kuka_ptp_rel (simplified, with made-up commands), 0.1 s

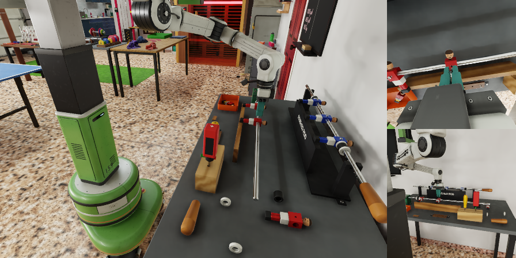R joints -68 80 108 94 -78 -74 -30, 756 144 944, -1 0 -100, 0 -100 0, 8. Torso joints 544. Base. Camera 693 -782 1366, -23 83 -50, 96 26 0

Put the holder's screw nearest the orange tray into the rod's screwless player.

PTP_REL {A1 0.00, A2 -0.05, A3 0.03, A4 -0.05, A5 0.04, A6 0.03, A7 0.04}
GRIP(5.0)
